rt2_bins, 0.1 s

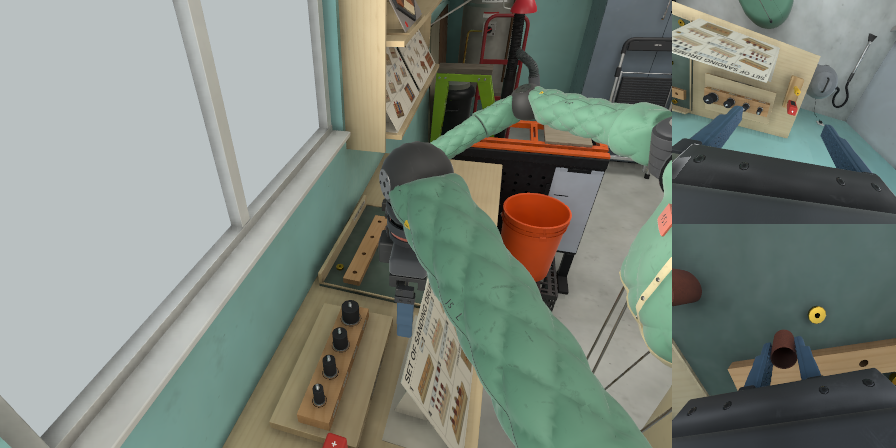R 765 -529 78, 0 0 -100, 4 100 0, 30. L 619 315 584, 0 0 -100, 0 100 0, 110. Base. Camera 581 770 1058, 25 -77 -59, -96 -26 -6

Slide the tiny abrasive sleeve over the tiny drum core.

0 131 143 138 127 128 130 199 128 128 128 128 128 128 0 128 128 128
